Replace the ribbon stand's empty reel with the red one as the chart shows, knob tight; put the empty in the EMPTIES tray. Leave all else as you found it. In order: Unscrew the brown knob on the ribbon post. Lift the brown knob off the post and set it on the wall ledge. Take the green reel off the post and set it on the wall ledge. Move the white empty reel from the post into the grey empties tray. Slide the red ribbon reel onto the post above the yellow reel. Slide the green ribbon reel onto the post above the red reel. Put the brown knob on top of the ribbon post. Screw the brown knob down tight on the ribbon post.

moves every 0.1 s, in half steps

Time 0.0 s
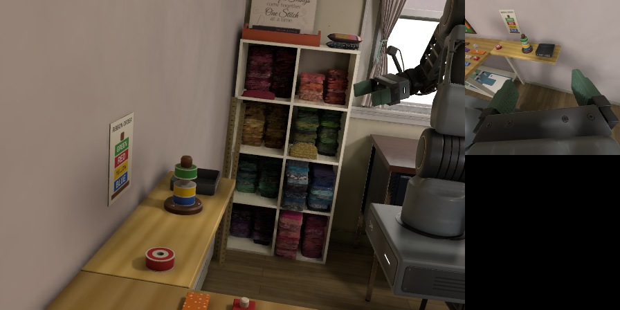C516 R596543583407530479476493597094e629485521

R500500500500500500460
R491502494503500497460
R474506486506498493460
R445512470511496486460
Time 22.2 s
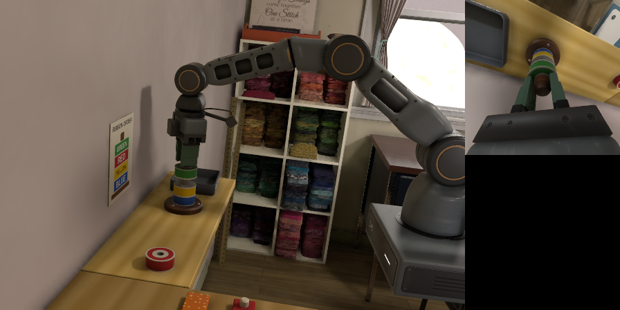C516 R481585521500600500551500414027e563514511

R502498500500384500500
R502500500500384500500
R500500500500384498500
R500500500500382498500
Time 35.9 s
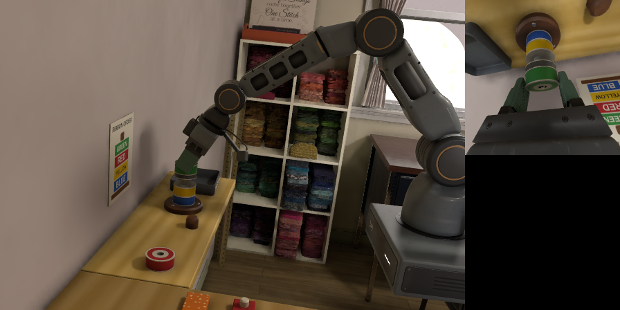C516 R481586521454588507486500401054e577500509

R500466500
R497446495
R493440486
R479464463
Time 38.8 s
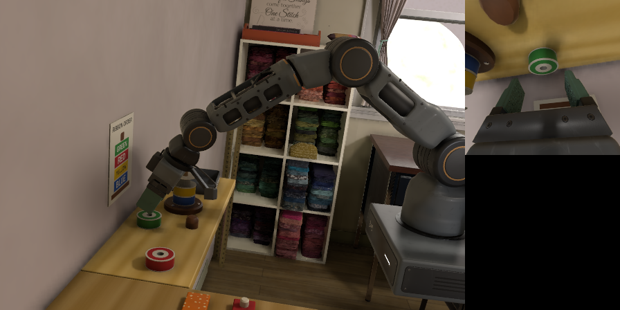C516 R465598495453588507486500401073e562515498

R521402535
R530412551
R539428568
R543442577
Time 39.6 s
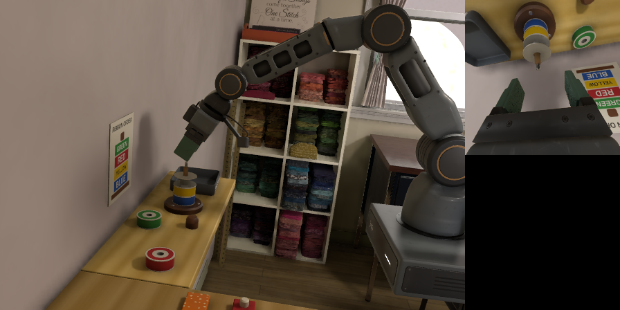C516 R481580520453588506486500401073e579498508

R504582509
R502578502
R500554500
R500526500
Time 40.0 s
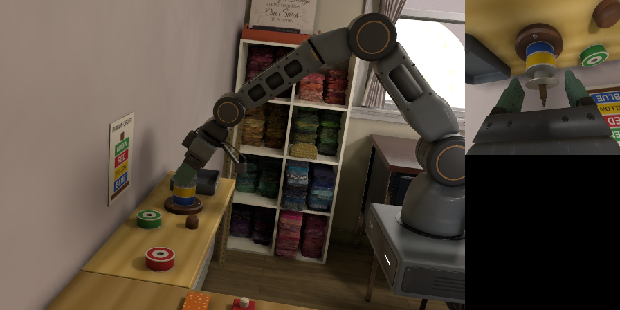C516 R481594521453588507486500401073e574502510

R500510500
hold
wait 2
R500500500500500500478
hold
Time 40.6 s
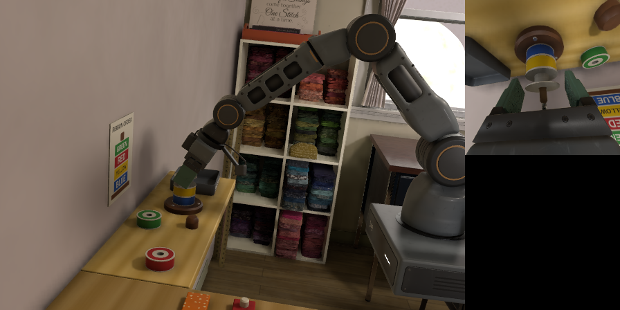C516 R481595521453588507486500401073e573503510

hold
hold
hold
hold
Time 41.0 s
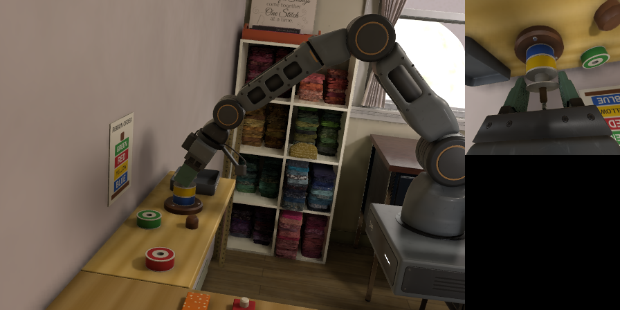C516 R481595521453588507486500401053e573503510

hold
hold
R500482500
R500460500
R502430500
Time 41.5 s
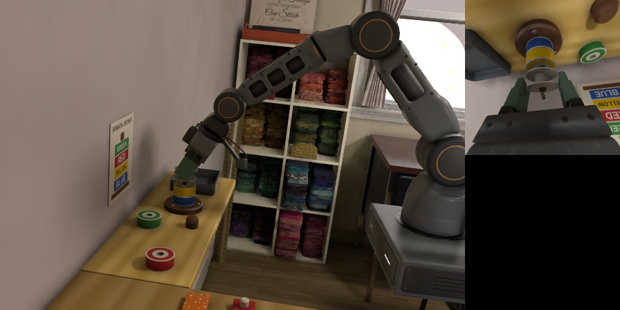C516 R481589521453588507486500401053e575501509

R501412504
R502424519
R504454540
R506492569500498500500
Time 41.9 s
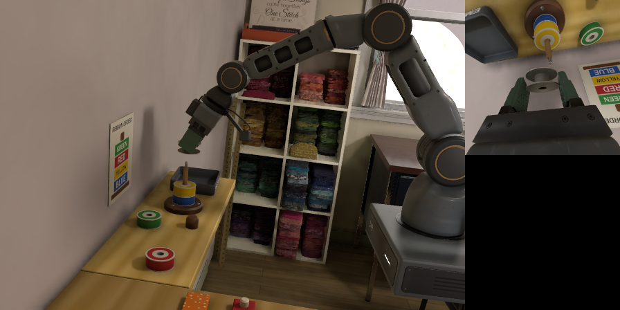C516 R481576525453588507486500401053e581497510

R509520590500496500500
R511534601
R511538601500498500500
R512544599500498500500
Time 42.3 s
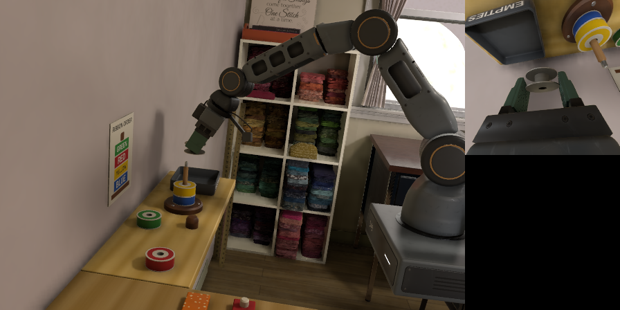C516 R484583549453588505489500401053e579500519

R511550590500498500500
R507560563
R505568536500498500500
R501548515
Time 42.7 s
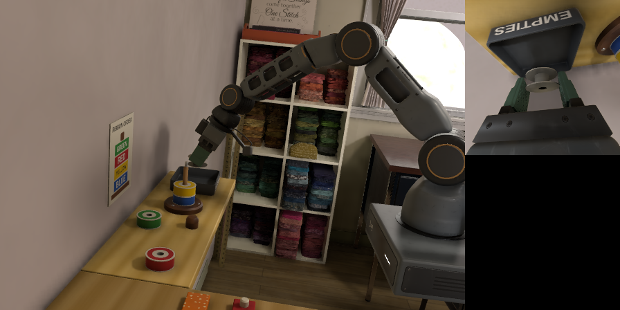C516 R485596561453588504490499400053e574507528

R501524504
R502508498
hold
hold
hold
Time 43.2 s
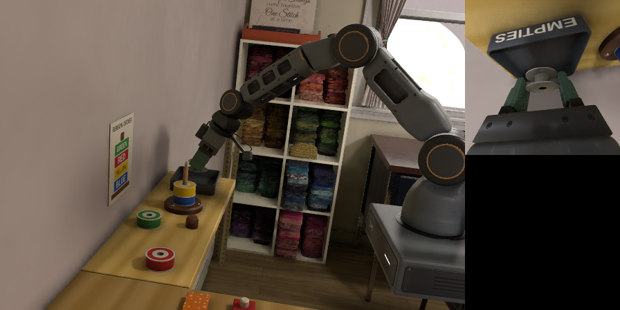C516 R486598561453588504490499400053e573508529

hold
R497512497
R495528495
R497542495
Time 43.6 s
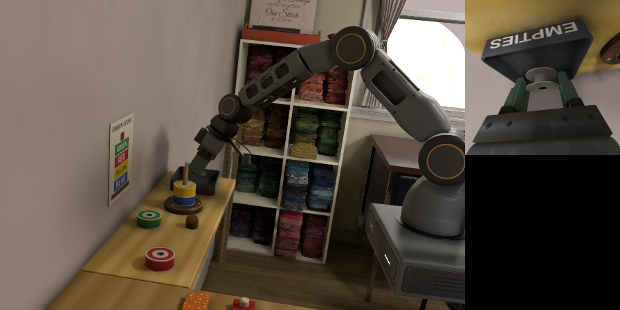C516 R485602560453588504490499400053e572510529

R500546498
R500536500
R500522500
R500510500
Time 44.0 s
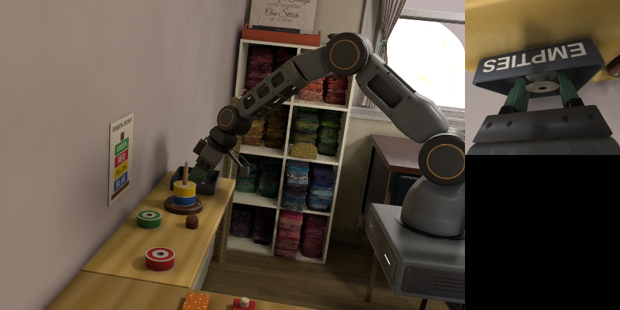C516 R485609560453588504490500400053e569513530

R502504500502500498512
hold
R500498500500498500500
hold
